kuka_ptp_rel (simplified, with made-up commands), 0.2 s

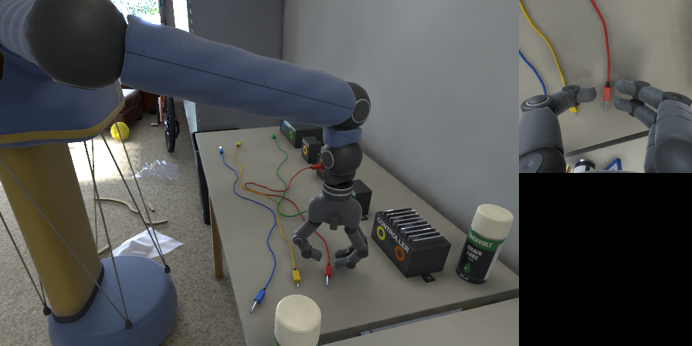R joints 97 59 -115 83 -72 6 131, 787 -589 30, 0 0 -100, 96 -27 0, 26, tips 0 -25 158, 15 24 160, -15 24 160. Torso joints 731. Base. Camera 583 -1172 571, 7 88 -47, 100 -7 1

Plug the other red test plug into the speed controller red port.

PTP_REL {A1 -0.89, A2 -0.14, A3 0.01, A4 -0.78, A5 0.74, A6 -0.09, A7 -0.53}
GRIP(22.0)
SET_thumb({thumb_x 0.0, thumb_y 2.9, thumb_z -1.0})
SET_index({index_x 0.0, index_y -2.7, index_z -0.9})
SET_middle({middle_x 0.0, middle_y -3.6, middle_z -0.8})
